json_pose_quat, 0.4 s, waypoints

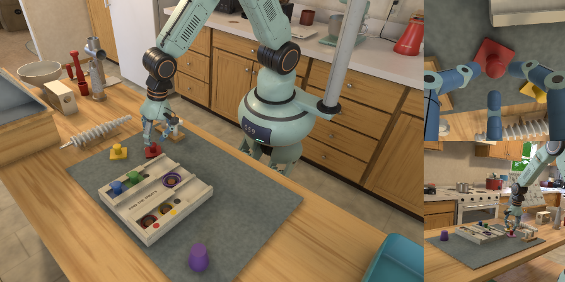R 475 -120 72, 14 -9 -99, 83 -53 16, 37, tips 0 -26 147, 23 14 147, -23 13 147. Base. Camera 894 508 626, -59 -53 -61, -68 73 3
{"arm": {"position": [0.475, -0.120, 0.072], "rotation": [0.071, 0.873, 0.481, 0.039], "gripper": 0.037, "thumb": [0.000, -0.026, 0.147], "index": [0.023, 0.014, 0.147], "middle": [-0.023, 0.013, 0.147]}, "base": [0.000, 0.000, 0.000]}

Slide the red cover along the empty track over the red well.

{"arm": {"position": [0.478, -0.124, 0.044], "rotation": [0.070, 0.870, 0.486, 0.038], "gripper": 0.010, "thumb": [0.000, -0.017, 0.147], "index": [0.016, 0.009, 0.147], "middle": [-0.016, 0.009, 0.147]}}
